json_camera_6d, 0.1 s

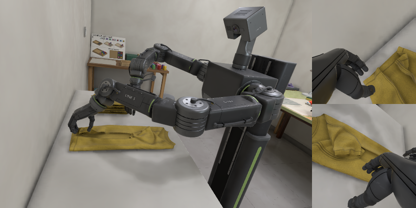R -103 19 912, -12 79 60, -15 58 -80, 66, tips 13 0 105, 17 80 107, 3 79 105, -10 78 102, -23 76 91. L -280 95 718, -17 90 41, 97 8 22, 31, tips 12 -18 104, 18 -61 105, 3 -61 105, -11 -62 102, -23 -63 92. Base. Camera 472, 15 -92 -37
{"right": {"position": [-0.103, 0.019, 0.912], "rotation": [0.982, 0.185, -0.048, -0.149, 0.582, -0.799], "gripper": 0.066, "thumb": [0.013, 0.000, 0.105], "index": [0.017, 0.080, 0.107], "middle": [0.003, 0.079, 0.105], "ring": [-0.010, 0.078, 0.102], "little": [-0.023, 0.076, 0.091]}, "left": {"position": [-0.280, 0.095, 0.718], "rotation": [-0.169, -0.431, 0.886, 0.972, 0.078, 0.223], "gripper": 0.031, "thumb": [0.012, -0.018, 0.104], "index": [0.018, -0.061, 0.105], "middle": [0.003, -0.061, 0.105], "ring": [-0.011, -0.062, 0.102], "little": [-0.023, -0.063, 0.092]}, "base": [0.000, 0.000, 0.000]}

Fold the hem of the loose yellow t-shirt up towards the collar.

{"right": {"position": [-0.132, 0.017, 0.899], "rotation": [0.950, 0.236, -0.203, -0.299, 0.513, -0.805], "gripper": 0.062, "thumb": [0.013, 0.009, 0.106], "index": [0.017, 0.082, 0.107], "middle": [0.003, 0.077, 0.105], "ring": [-0.010, 0.078, 0.102], "little": [-0.024, 0.080, 0.090]}, "left": {"position": [-0.280, 0.097, 0.710], "rotation": [-0.141, -0.444, 0.885, 0.978, 0.079, 0.195], "gripper": 0.032, "thumb": [0.012, -0.018, 0.104], "index": [0.018, -0.061, 0.105], "middle": [0.003, -0.061, 0.105], "ring": [-0.011, -0.062, 0.102], "little": [-0.023, -0.063, 0.092]}, "base": [0.000, 0.000, 0.000]}
